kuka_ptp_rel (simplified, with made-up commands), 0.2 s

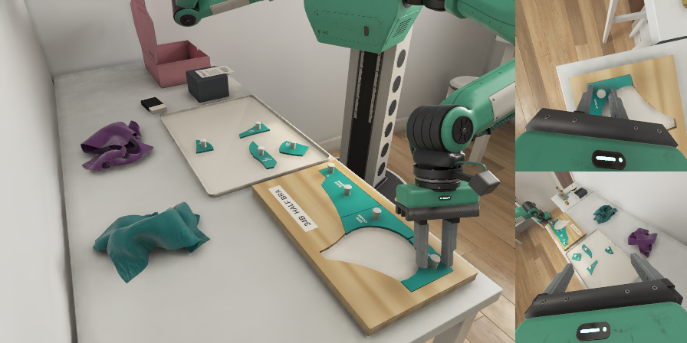R joints 63 50 -21 132 -99 94 32, 501 -206 382, 60 49 -64, 59 -81 -7, 110. L joints 78 55 -88 72 -116 71 69, 727 535 39, 28 28 -92, 71 -70 0, 30. Torso joints 563. Base. Camera 1219 616 501, -60 -57 -56, -67 74 -3

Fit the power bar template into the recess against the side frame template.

R: PTP_REL {A1 -0.02, A2 0.04, A3 0.04, A4 0.07, A5 0.03, A6 -0.01, A7 0.03}
L: PTP_REL {A1 1.40, A2 0.51, A3 0.53, A4 1.21, A5 0.32, A6 1.97, A7 -0.15}
